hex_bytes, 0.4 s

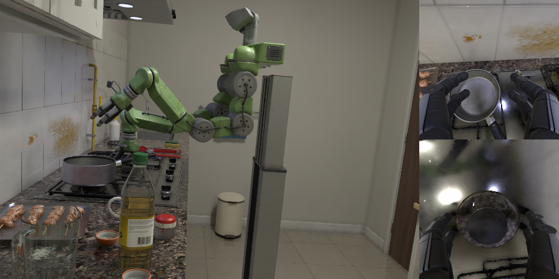R -354 425 1714, 0 100 0, -99 0 13, 126, tips 18 -74 146, 18 74 147, -18 74 147, -18 -74 147. L -425 167 1491, -71 71 3, 4 0 100, 74, tips 18 45 147, 18 -45 147, -18 -45 147, -18 45 147. Base. Camera 441, 1 14 99, 100 -8 0

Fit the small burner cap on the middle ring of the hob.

8097F17B18008008001E580089E80780076280280076C8028008A1802800800800800800800694800800800800800800800800800800800800800800800
